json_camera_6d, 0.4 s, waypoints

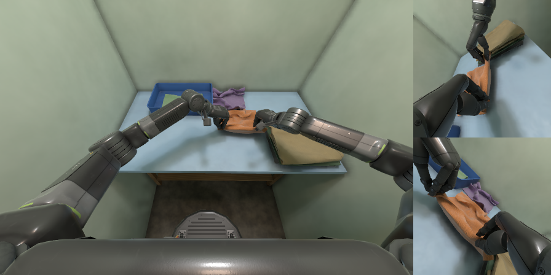R 247 -53 679, -3 46 89, -23 -87 44, 0, tips 16 37 125, 22 54 127, 1 51 126, -13 47 122, -28 49 109. L 71 -53 675, 11 56 82, -94 34 -11, 0, tips 15 -40 125, 22 -53 126, 4 -53 125, -13 -47 122, -28 -48 110. Base. Head 0 52. Camera 594, 0 -59 -80
{"right": {"position": [0.247, -0.053, 0.679], "rotation": [-0.972, 0.195, -0.132, -0.233, -0.866, 0.442], "gripper": 0.000, "thumb": [0.016, 0.037, 0.125], "index": [0.022, 0.054, 0.127], "middle": [0.001, 0.051, 0.126], "ring": [-0.013, 0.047, 0.122], "little": [-0.028, 0.049, 0.109]}, "left": {"position": [0.071, -0.053, 0.675], "rotation": [0.338, 0.759, -0.557, -0.935, 0.337, -0.108], "gripper": 0.000, "thumb": [0.015, -0.040, 0.125], "index": [0.022, -0.053, 0.126], "middle": [0.004, -0.053, 0.125], "ring": [-0.013, -0.047, 0.122], "little": [-0.028, -0.048, 0.110]}, "base": [0.000, 0.000, 0.000], "head": [0.000, 0.906]}

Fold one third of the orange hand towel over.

{"right": {"position": [0.238, -0.059, 0.662], "rotation": [-0.971, 0.196, -0.139, -0.236, -0.887, 0.396], "gripper": 0.000, "thumb": [0.019, 0.074, 0.106], "index": [0.019, 0.030, 0.116], "middle": [0.005, 0.040, 0.120], "ring": [-0.013, 0.047, 0.121], "little": [-0.028, 0.049, 0.109]}, "left": {"position": [0.058, -0.061, 0.659], "rotation": [0.464, 0.712, -0.527, -0.873, 0.468, -0.136], "gripper": 0.000, "thumb": [0.019, -0.075, 0.106], "index": [0.019, -0.031, 0.116], "middle": [0.004, -0.044, 0.121], "ring": [-0.013, -0.047, 0.122], "little": [-0.028, -0.048, 0.110]}, "base": [0.000, 0.000, 0.000], "head": [-0.001, 0.906]}
